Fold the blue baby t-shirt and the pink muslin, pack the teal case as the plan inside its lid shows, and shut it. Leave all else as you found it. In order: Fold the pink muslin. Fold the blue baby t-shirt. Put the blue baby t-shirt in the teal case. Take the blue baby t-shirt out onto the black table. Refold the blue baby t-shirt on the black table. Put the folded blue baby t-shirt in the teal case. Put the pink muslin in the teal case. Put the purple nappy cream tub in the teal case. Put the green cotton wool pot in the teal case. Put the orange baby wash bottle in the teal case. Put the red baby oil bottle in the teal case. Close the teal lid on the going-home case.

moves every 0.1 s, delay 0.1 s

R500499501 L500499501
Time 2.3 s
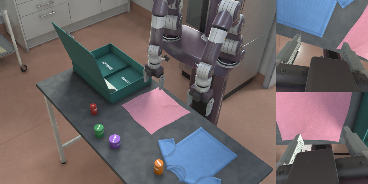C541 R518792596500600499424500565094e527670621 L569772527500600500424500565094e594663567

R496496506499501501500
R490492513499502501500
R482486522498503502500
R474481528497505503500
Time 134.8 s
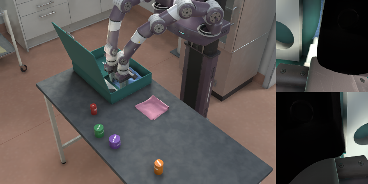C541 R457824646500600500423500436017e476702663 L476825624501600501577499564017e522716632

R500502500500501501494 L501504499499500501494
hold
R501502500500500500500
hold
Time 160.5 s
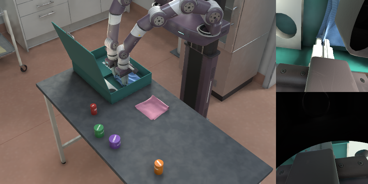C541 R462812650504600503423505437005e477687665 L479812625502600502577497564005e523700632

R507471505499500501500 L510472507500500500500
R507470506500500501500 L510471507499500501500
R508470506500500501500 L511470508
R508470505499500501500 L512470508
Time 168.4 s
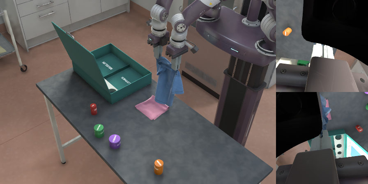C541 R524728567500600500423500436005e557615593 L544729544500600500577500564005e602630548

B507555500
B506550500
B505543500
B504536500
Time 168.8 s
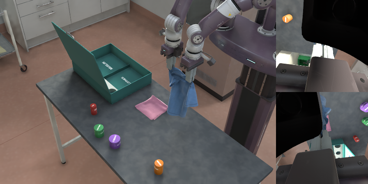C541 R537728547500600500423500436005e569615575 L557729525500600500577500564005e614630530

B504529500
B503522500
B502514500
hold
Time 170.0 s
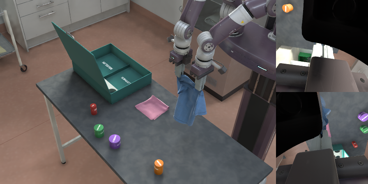C541 R543728537500600500423500436005e574615567 L563729515500600500577500564005e619630521

hold
hold
hold
hold
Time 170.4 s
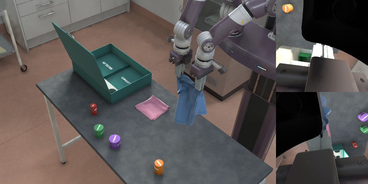C541 R543728538500600500423500436005e574615567 L563729515500600500577500564005e619630521

hold
hold
hold
hold
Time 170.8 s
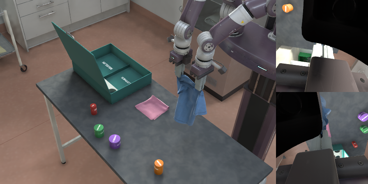C541 R543728538500600500423500436005e574615567 L563729515500600500577500564005e619630521

hold
hold
hold
hold
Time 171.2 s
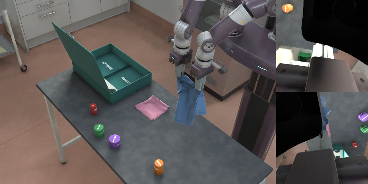C541 R543728538500600500423500436005e574615567 L563729515500600500577500564005e619630521

hold
hold
hold
hold
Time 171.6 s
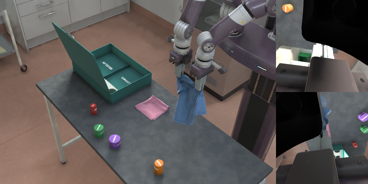C541 R543728538500600500423500436005e574615567 L563729515500600500577500564005e619630521

hold
hold
hold
hold
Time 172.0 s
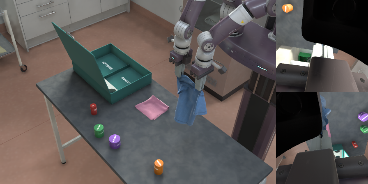C541 R543728538500600500423500436005e574615567 L563729515500600500577500564005e619630521

hold
hold
hold
hold
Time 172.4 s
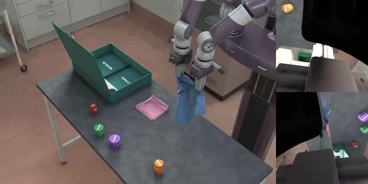C541 R543728538500600500423500436005e574615567 L563729515500600500577500564005e619630521

hold
hold
R498501492499500501500 L498501492499500501500
R494504482498500503500 L494504482498500503500
R490506471497500505500 L491506471496500504500
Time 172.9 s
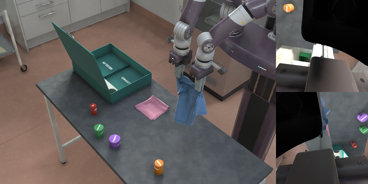C541 R542729534498600499423498436005e574617565 L561730512498600498577502564005e618631520

R488508464495500506500 L489508464495500505500
R487509462495500506500 L486509462495500506500
R486510463494500506500 L486511462495500506500
R485513466494500506500 L485513465495500507500
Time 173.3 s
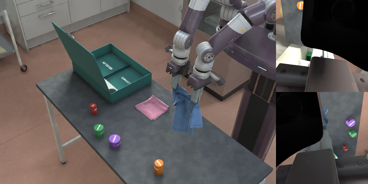C541 R536733519491599493423488437005e572623557 L555734496491599492576512563005e615635514

R483516468494500507500 L483515468494500507500
R483519471494500508500 L483518471494500507500
R484522475494500507500 L484522474494500507500
R490525483495500505500 L490525482495500506500
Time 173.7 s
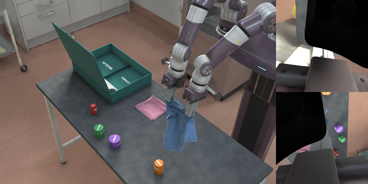C541 R529741506482597485425477438005e568632550 L548742483482597485575523562005e611643509

R498528492497500504500 L498528492497500504500
R509530504 L508530503
R516529512 L516529511
R522527519500500500500 L522527517500500500500
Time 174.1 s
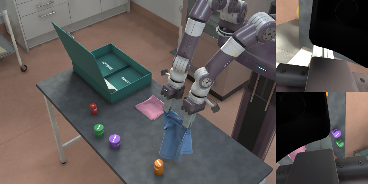C541 R531755507479596483426473439005e567640545 L551756484479596483574527562005e610649508

R525525521501500499500 L525526520500500499500
R526524521 L526525521
R526525521501500499500 L526525521501500499500
R527526523501500498500 L525525521501500499500
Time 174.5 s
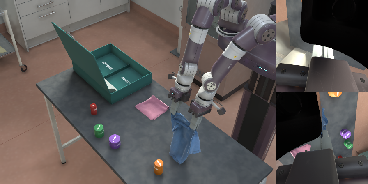C541 R540764514480597484426474438005e570646547 L560766492480597484574526562005e611653512

R528527524 L525526520501500498500
R526528522502500498500 L524527519502500498500
R525529521503500497500 L524528519502500498500
R524529520503500497500 L524529518502500497500
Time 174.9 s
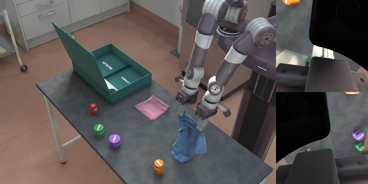C541 R550776522483598486425478438005e575656551 L570778500483598486575522562005e612660515

R524529520502500497500 L523529518502500497500
R524529520502500497500 L523529518503500498500
R524528520502500498500 L523529519503500498500
R524528519502500498500 L523529519502500497500
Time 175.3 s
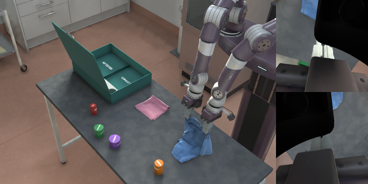C541 R560789530487599490424483437005e580666554 L580790508487599489576517563005e613669518

R523528519502500497500 L523529519502500497500
R523529519502500497500 L524529519502500497500
R523528519502500497500 L523529518503500498500
R524528519502500497500 L523529518503500498500
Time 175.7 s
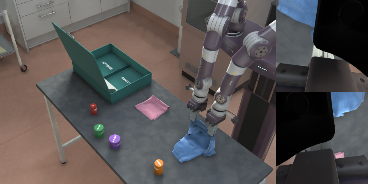C541 R569802538491599493423489437005e584677557 L589803515492599492576511564005e615679522

R524528519503500497500 L524529519503500497500
R524528519503500496500 L524528520503500496500
R524528519503500496500 L523528519504500496500
R523527519502500496500 L523528519504500496500
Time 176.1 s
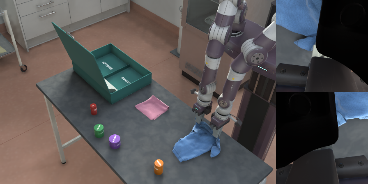C541 R579814546496600498423496437005e587688558 L599815523497600497577504564005e614689526

R522526519502500496500 L523528518503500497500
R518520515 L518521515502500499500
R513514509501500499500 L513513510
R508507505 L508507506
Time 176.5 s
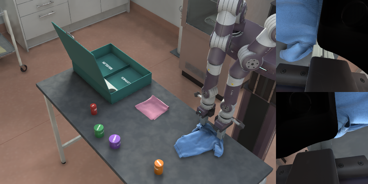C541 R586823552500600500423500436005e590697560 L606825529500600499577500564005e616698529

R503503502
hold
hold
hold
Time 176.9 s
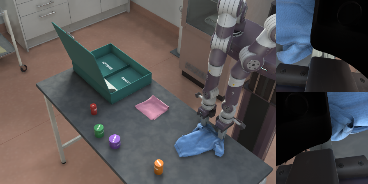C541 R587824552500600500423500437005e591698560 L607825530500600500577500564005e616699530

hold
hold
R501499501502500498517 L500500500502500497516
R501498501503500496500 L500498500503500495500
R500498501
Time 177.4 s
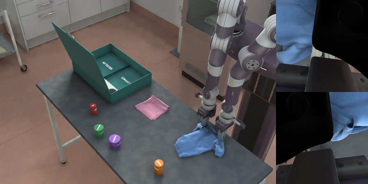C541 R587824552502600502423503437005e588697557 L607826530502600501577497564021e609698529

R500498500501500499500 L501498500501500499500
R502499500
R502496501501500499529 L501496500501500499512e496497497
R500490500503500497500 L499490499503500497500e484491493
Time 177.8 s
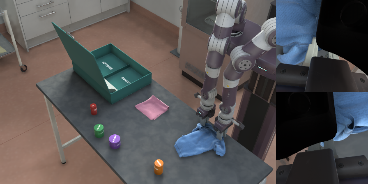C541 R587824553504600503423505437034e587696555 L607825530504600503577495564033e607697528

R497482497503500496504 L498482497503500497504e476483491
R494473494 L495473495502500498500
R494473495501500499500 L495473494
R498484498 L498484497
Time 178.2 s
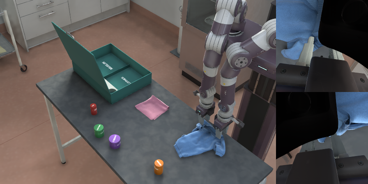C541 R585815551508600506423510437038e581687548 L604816528508599507576490564037e599688524

hold
hold
hold
hold
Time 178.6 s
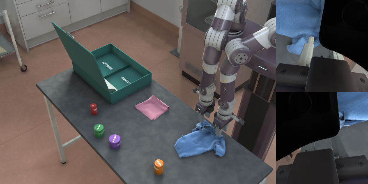C541 R585813551508599507423510437038e581686548 L604814528508599507576490564037e599687524

hold
R500500500 L501500501
hold
hold
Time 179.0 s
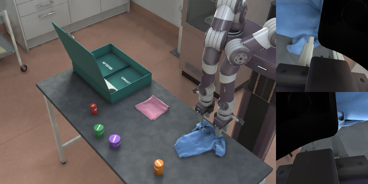C541 R584813550508599507423510437038e580686547 L604814528508599507576490564037e599687524

hold
R495496501 L498495491
R489491502499500501500 L496491481499500501500
R482486502499500502500 L494487472
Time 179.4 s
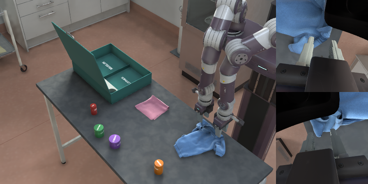C541 R582811551508600506423510437038e578684549 L603812524507600506576490564037e599685521

R478483501499500502500 L492483465498501502503
R476482501499500502500 L491481461498501502500
R476483502499500502500 L492482463498500502500
R481486502499500502500 L494486470
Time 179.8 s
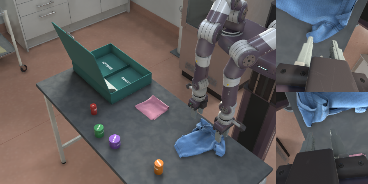C541 R572804551505600504423507437038e572677552 L599805509505600505577493563040e600678508

R487490502 L495490479498500501500
R494495501 L498495490
R499498501 L500498497
L501499500
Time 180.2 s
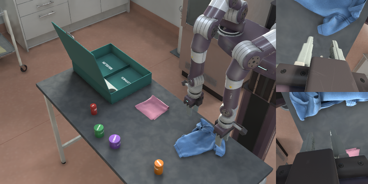C541 R568802552504600504423506437038e569675553 L598803503504600503577495563040e601675503

hold
hold
R500499498 L500499498 B498499500
R499499495 L499499496 B496498500
R498499493 L498499493 B493496500
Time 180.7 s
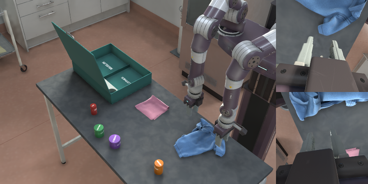C541 R568802551504600504423506437038e569675553 L598803503504600503577495563040e600675503

R497499491 L498499491 B490495500
R496500490 L497499490 B488494500
R497500490 L497499489 B488493499
R497499489 L497500489 B488493499
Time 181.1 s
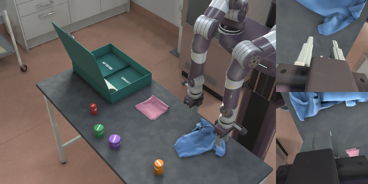C541 R568802551504600504423506437038e569675553 L598803503504600503577495563040e600675504

R496499490 L497500490 B489494500
R497500492 L498500492 B492496500
R499500494 L499499494 B495498500
R500499497
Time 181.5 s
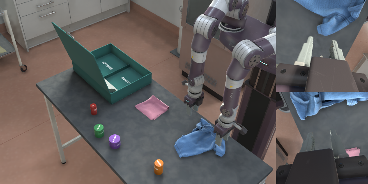C541 R568802552504600504423506437038e569675553 L598803504504600503577495563040e601675504

hold
hold
hold
hold
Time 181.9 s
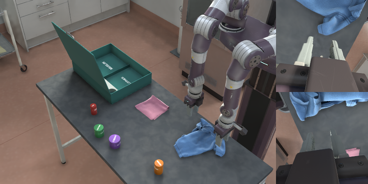C541 R568802551504600504423506437038e569675553 L598803503504600503577495563040e601675504

hold
hold
hold
hold
R501499501
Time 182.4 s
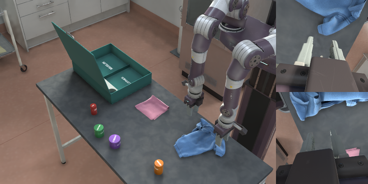C541 R568802551504600504423506437038e569675553 L598803503504600503577495563040e601675504

Re500500500 Le501500500
L502498501
hold
hold
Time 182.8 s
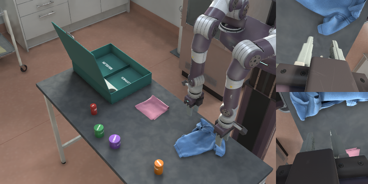C541 R568801551504600504423506437038e569675554 L598803503504600503577495563040e601675504

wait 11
R501498501
R501499501e500500500 Le500501500
hold
hold
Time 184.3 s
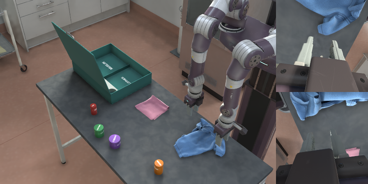C541 R568801552504600504423506437038e569675554 L598803503504600503577495563040e601675504

hold
R503501499 L503501502500504500500
R505503497 L504504503500509501500
R507504494499500501500 L504506503499513501500
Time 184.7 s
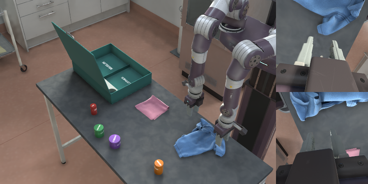C541 R569802551504600504423506437038e570675553 L598804504504600503581495559040e601676504

R508505493 L506507504499516501500
R508506492499500501500 L507507505499517501500
R508506492499500501500 L506508504500517501503
R509506492499500501500 L505508504500518501500
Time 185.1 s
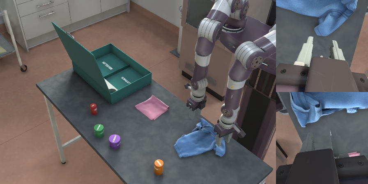C541 R572805547503600503423504437038e574678551 L600807505503600502593497538044e605679507

R508506492498500501497 L505509504499518501500
R508506492 L505508504499518502500
R508506492499500501500 L505508505500518502500
R508506492 L504507504500517501500
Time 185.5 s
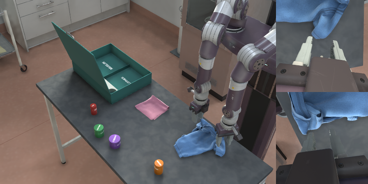C541 R575808544501600501423502437035e578681550 L602811507501600501599499512043e609684510

R508506492499500501500 L504508504499517501500
R507505494499500501500 L504506503499514501500
R505502496 L503504503500509501500
R503500498 L502501502500504500500
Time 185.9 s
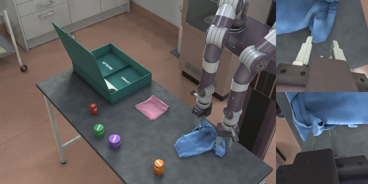C541 R578810541500600501423501437035e582684548 L603814508500600500600500492043e612687512

R501500499
hold
hold
hold
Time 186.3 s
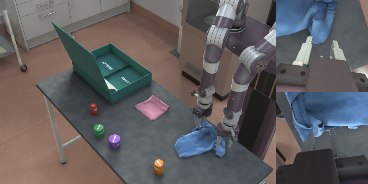C541 R578810540500600500423500437035e582684548 L604814508500600500600500491043e612687512

hold
R501499502
L502499501
R501499502
L501499501
